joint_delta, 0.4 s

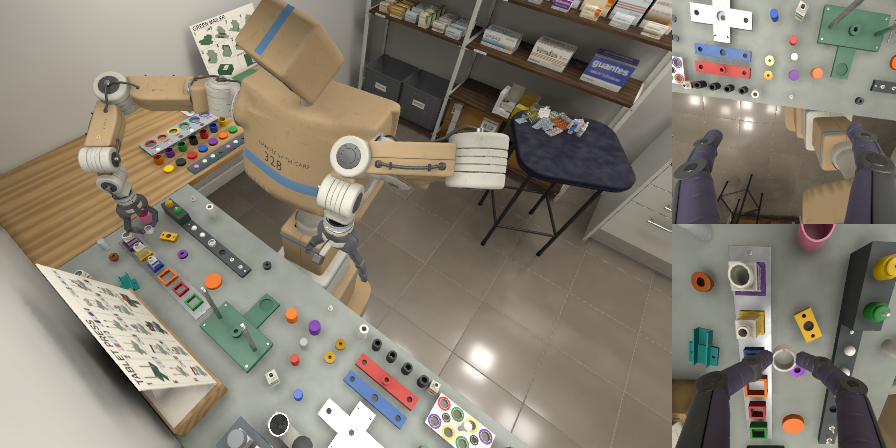R joints 100 62 -123 97 -65 2 -45, 347 -450 127, -1 1 -100, -98 19 1, 22, tips 0 -19 146, 0 19 146. L joints 147 36 -114 127 -72 43 -92, 288 242 395, 0 0 -100, 0 -100 0, 126, tips 0 75 146, 0 -74 147. Torso joints 612. Base. Camera 653 414 1081, -54 -26 -80, -48 87 4

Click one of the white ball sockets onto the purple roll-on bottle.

R456452473211537615293485t500509497i500486496 L500501500502500499501500 B500500500
